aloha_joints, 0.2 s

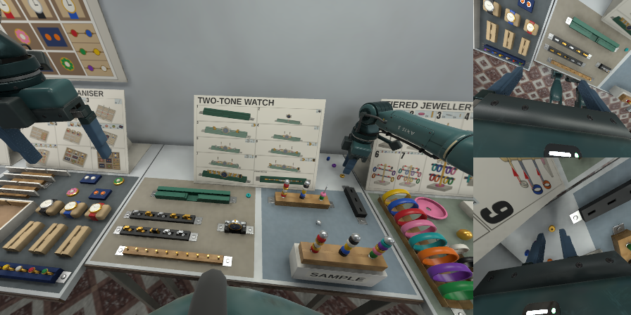R joints 78 53 -83 60 -95 84 126, 544 -453 49, 0 0 -100, -87 49 0, 29. L joints 114 57 -88 108 -71 106 -126, 403 259 289, 1 0 -100, 0 -100 0, 110. Torso joints 316. Base. Camera 114 -10 494, 76 -9 -64, -11 -99 0
[1.986, 1.000, -1.538, 1.890, -1.236, 1.856, -2.199, 1.00, 1.359, 0.933, -1.454, 1.048, -1.654, 1.465, 2.197, 0.26, 0.316, 0.000, 0.000, 0.000]

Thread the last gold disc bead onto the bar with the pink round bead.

[1.986, 0.999, -1.538, 1.889, -1.236, 1.856, -2.199, 1.00, 1.334, 0.923, -1.456, 1.032, -1.656, 1.438, 2.190, 0.26, 0.316, 0.000, 0.000, 0.000]
